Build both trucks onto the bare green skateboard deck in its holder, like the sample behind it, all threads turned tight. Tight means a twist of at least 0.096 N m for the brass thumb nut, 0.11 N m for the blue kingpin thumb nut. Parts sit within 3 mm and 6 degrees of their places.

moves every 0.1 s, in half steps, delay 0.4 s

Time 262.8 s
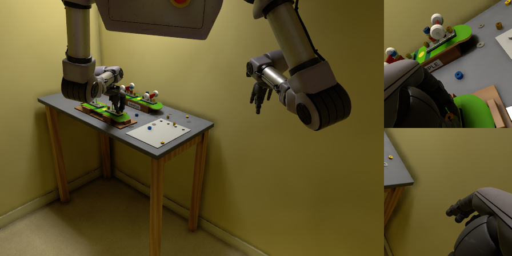C525 R571588496500600500509500600096t515488623i526605624m505606625r484606622l460602603e577548391 L419628553501600500465500406004t516463623i521444625m505443625r488458556l472461552e416568451

L498502500t503469484m500518490
L498502500
L498502500
hold
L498502500498506502500
L498502500498514502500
L498502500500520500500
L498502500500522500500
L498502500498524500500
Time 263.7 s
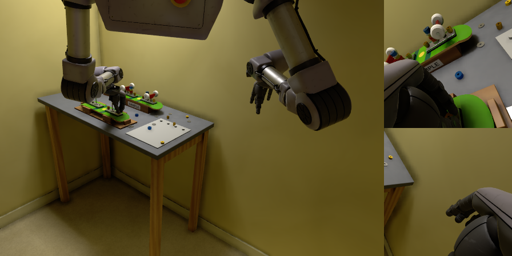C525 R571588496500600500509500600096t515488623i526605624m505606625r484606622l460602603e577548391 L419628553501600500465501406003t516462623i521445624m505443625r488457556l472460551e416568451

L498502500498524500500t501470485
L498502498498524500500
L498502498500524500500
L500502498500524500500t498471485i499516493
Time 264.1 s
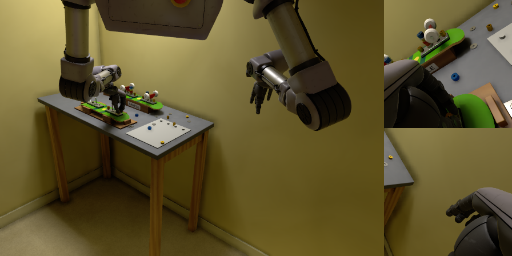C525 R570588496500600500509500600096t515488623i526605624m505606625r484606622l460602603e577548391 L419628553500600500454500411003t517462623i521445624m505443625r488457556l472460551e414567453

L500502498498524500500
L500502498498524500500
L500502498498524500500
L500502498498518500500
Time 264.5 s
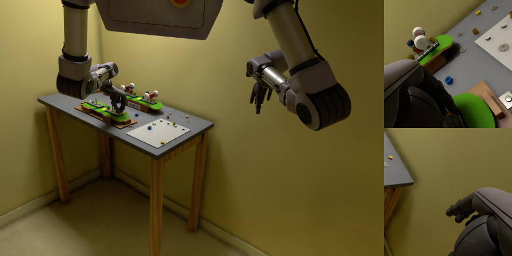C525 R570588496500600500509500600096t515488623i526605624m505606625r484606622l460602603e577548391 L419628553500600501438500421002t519461623i521444625m505443625r488457556l472460551e410566456

Lt496471485
hold
hold
Lt496479490i499512495m500512494
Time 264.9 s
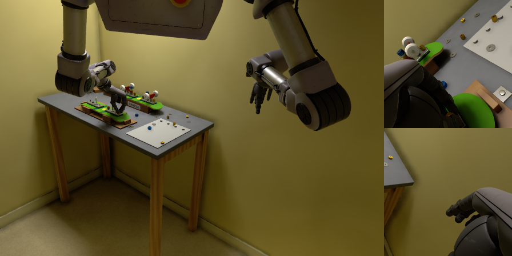C525 R570588496500600500509500600096t515488623i526605624m505606625r484606622l460602603e577548391 L419628553500600500428500431002t519461623i521444625m505444625r488457556l472460551e408565459

Lt499493498i500504499m500504499
Lt501500500i500499500m500499500
hold
Lt501500500m500499500
Li500500499m500499500
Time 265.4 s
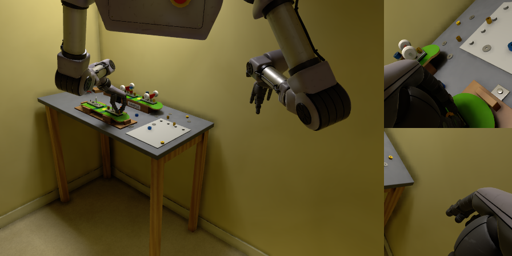C525 R570588496500600500509500600096t515488623i526605624m505606625r484606622l460602603e577548391 L419628553500600500425500433004t518462623i521443625m505443625r488457556l472460551e408565460

Lt500503500i500497500m500497500
Lt500504499i500496500m500496499
Lt500503499
Lt500501500i500499500m500498500
Lt499501501m500500501r500501502l500501502
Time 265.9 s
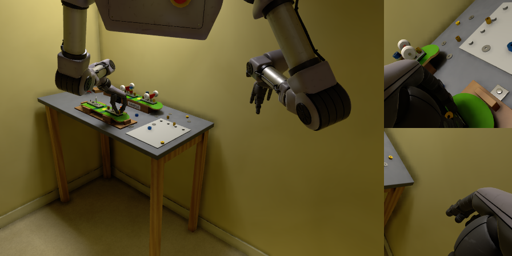C525 R570588496500600500509500600096t515488623i526605624m505606625r484606622l460602603e577548391 L419628553500600499425499434008t519464624i521441625m505441625r488457556l472460551e408565460

Lt497501501m500500501r500501505l501502505
Lt497502501i500499500r500501505l501502506
Lr500501505l500501505
Lt499501500r500501505l500500504
Lr500501504
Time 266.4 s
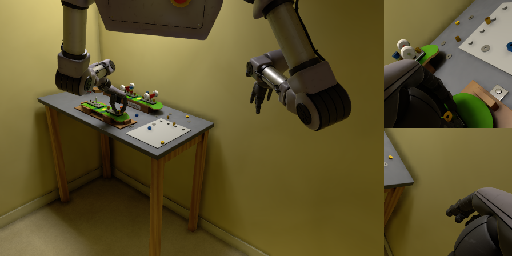C525 R570588496500600500509500600096t515488623i526605624m505606625r484606622l460602603e577548391 L419628553500600499425499434015t519467623i522438625m505437625r488457556l472460551e408565460

Lt499500500r500501503
L500496500t499503500i500498500m500497500
L500478500
L500456498m500498500
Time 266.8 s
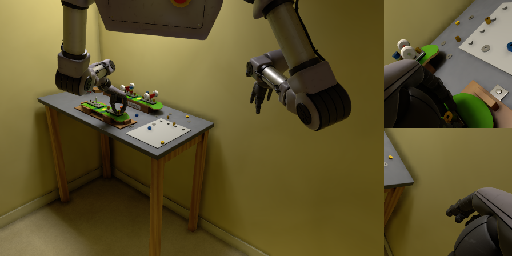C525 R570588496500600500509500600096t515488623i526605624m505606625r484606622l460602603e577548391 L419628553500600499425499434017t516469624i522437625m505437625r489459564l473462559e408565460

L501434494500496500500
L506428487498488500500
L510450475498476500500
L516484466500466500500
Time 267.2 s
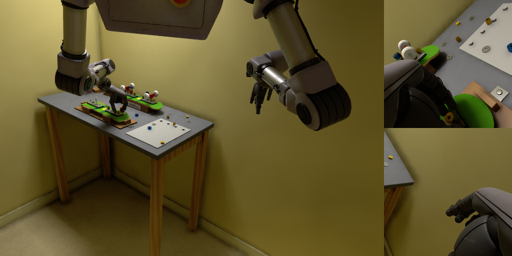C525 R571588496500600500509500600096t515488623i526605624m505606625r484606622l460602603e577548391 L419627553500600500425500434021t515471624i522436625m505435625r489460566l473462559e408565460

L516522466500470500500
L512540480500480498500
L503532492500490500500
hold
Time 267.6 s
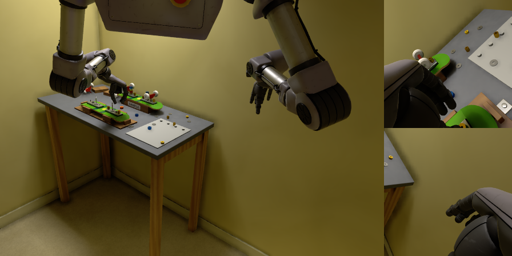C525 R570588496500600500509500600096t515488623i526605624m505606625r484606622l460602603e577548391 L420613549500600499433499425022t515472624i522435625m505435625r489460566l473462559e407566451

hold
hold
B500500496
B500500485
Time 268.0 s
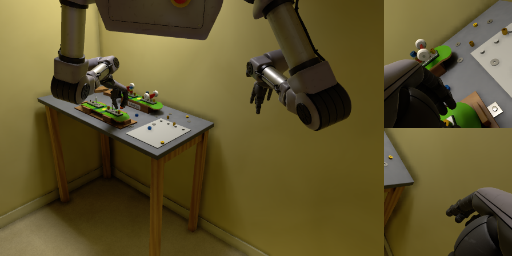C525 R570588496500600500509500600096t515488623i526605624m505606625r484606622l460602603e577548391 L422619545500600499444499417022t515472624i522435625m505435625r489460566l473462559e411567447

B500500470
B500500454
B500500441
B500500432
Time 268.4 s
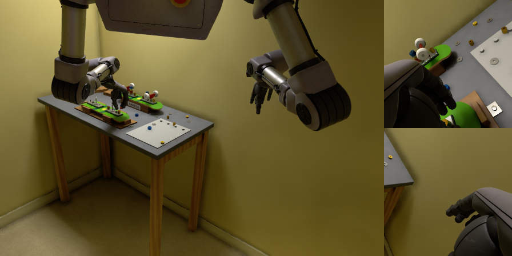C525 R571588495500600500509500600096t515488623i526605624m505606625r484606622l460602603e577548391 L423619546500600499443499418022t515472624i522435625m505435625r489460566l473462559e411567447

B500500427
B500501423
B500501423
B500500429
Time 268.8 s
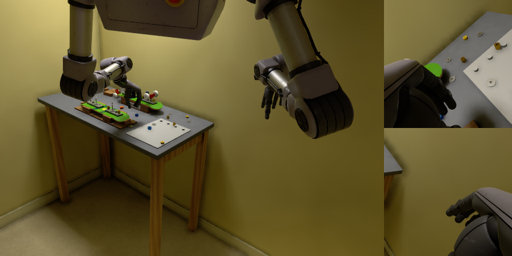C525 R581588480500600500525500597096t515488623i526605624m505606625r484606622l460602603e570548375 L443619554500600499431499428022t515472624i522435625m505435625r489460566l473462559e416567459

B500500436
B500500447
B500500462
B500500476
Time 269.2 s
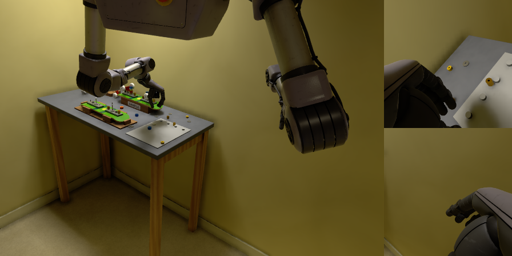C525 R590588458500600500545500589096t515488623i526605624m505606625r484606622l460602603e557548358 L470619559499600499417499445022t515472624i522435625m505435625r489460566l473462559e424567472

hold
hold
hold
hold
